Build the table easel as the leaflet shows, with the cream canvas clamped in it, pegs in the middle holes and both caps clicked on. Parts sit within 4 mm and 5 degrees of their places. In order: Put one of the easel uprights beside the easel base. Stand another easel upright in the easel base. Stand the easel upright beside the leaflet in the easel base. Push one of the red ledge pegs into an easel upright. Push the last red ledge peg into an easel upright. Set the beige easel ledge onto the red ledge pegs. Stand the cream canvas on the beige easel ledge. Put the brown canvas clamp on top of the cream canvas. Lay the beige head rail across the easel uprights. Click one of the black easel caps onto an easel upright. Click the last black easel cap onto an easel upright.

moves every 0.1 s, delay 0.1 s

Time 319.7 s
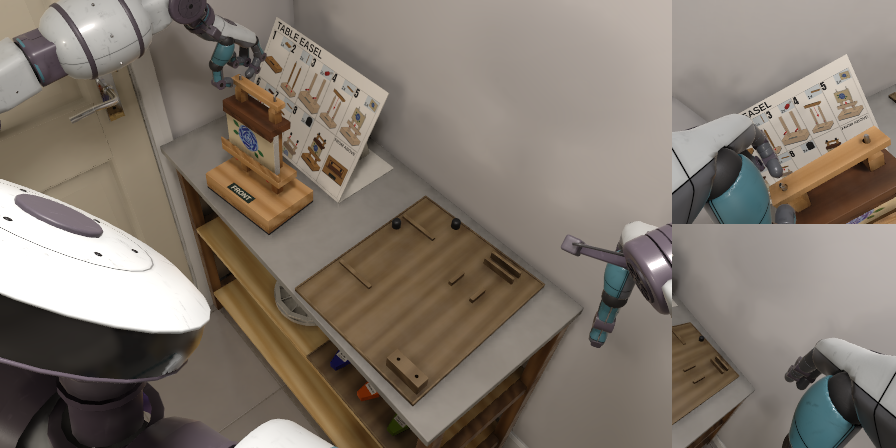C549 R596677370501600500552499586119t521486652i530630654m506630655e591608232 L447710535494599490434489426022t524472633i526414635m509445584e349655443

L500496500t500498500m499501506
L500491500m500501505
L501484501m500501503
L501480501
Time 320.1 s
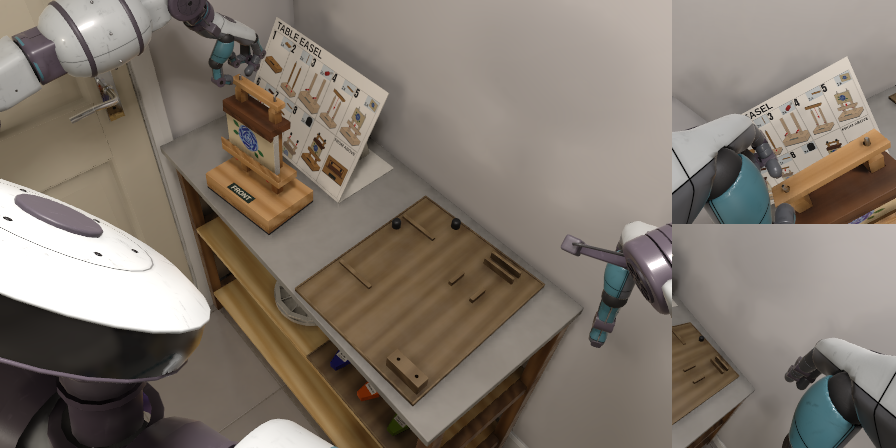C549 R596677370501600500552499586119t521486652i530630654m506630655e591608232 L447708535494599490434489426020t524470633i525414635m509446591e349655443

L501478501m500500501
L501481501
L501485501
L501490500
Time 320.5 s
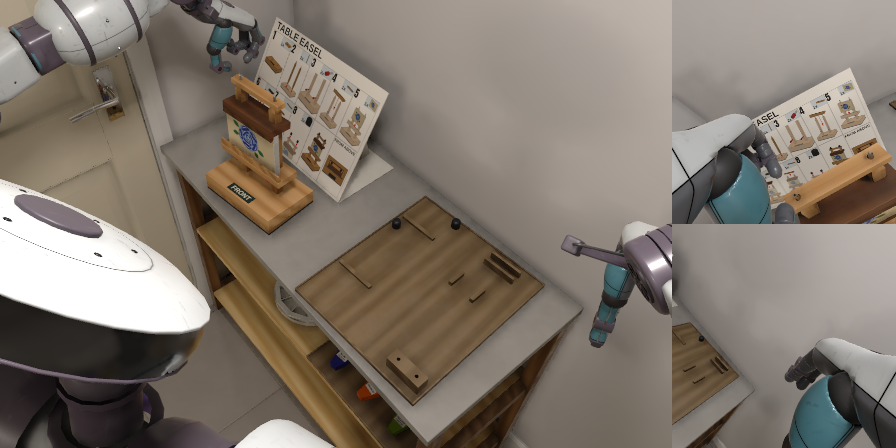C549 R596677370501600500552499586119t521486652i530630654m506630655e591608232 L447699535494599491434489426019t524470633i525414635m509446593e350652443

L500495500
L500498500
hold
hold
Lt500500501i500499501
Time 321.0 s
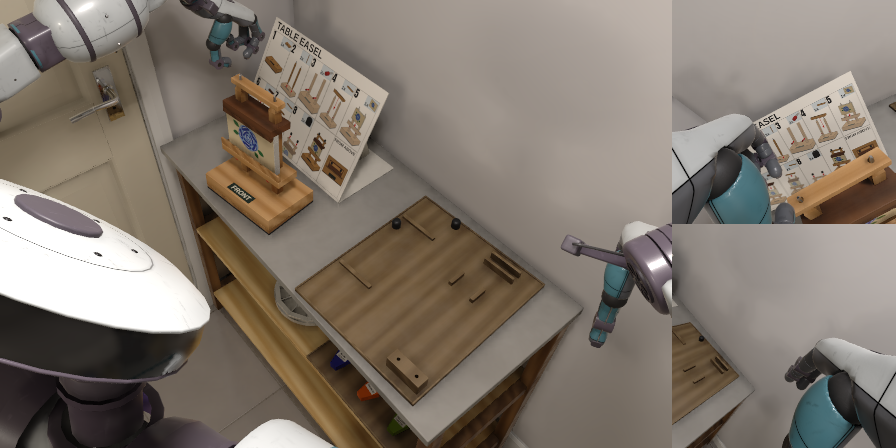C549 R596677370501600500552499586119t521486652i530630654m506630655e591608232 L447697535494599490434489426019t524470633i525414635m509446593e350652444

Lt500504507i498493509
Lt500517517i496479518
Lt501528519i496465516
Lt499536511i499470508
Lt499528503i501479500
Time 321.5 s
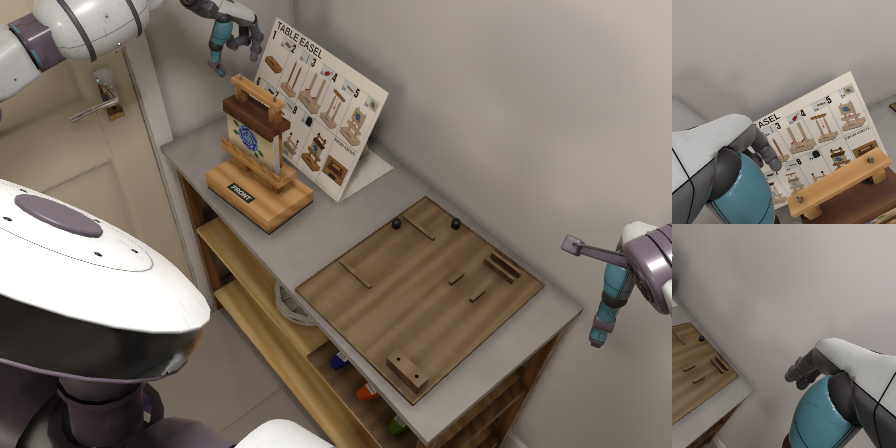C549 R596677370501600500552499586119t521486652i530630654m506630655e591608232 L447697535494599490434489426056t524492652i521384654m509446593e350652444

Lt497516499
hold
hold
L504493499t500496501i500502501
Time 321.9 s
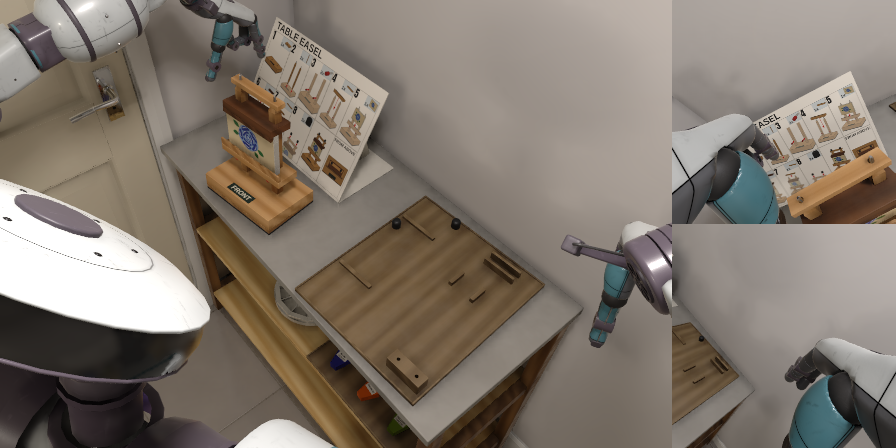C549 R596677370501600500552499586119t521486652i530630654m506630655e591608232 L447697535494599490434489426085t522513652i522370653m509446593e350652444

L510487496500500499500t500493501i500506502
L522481491500498499500t500490501i500509502e508491503
L531483485500495500500t499489500i499510501e511490504
L542487479501491500500t499489500i499510500e515491506
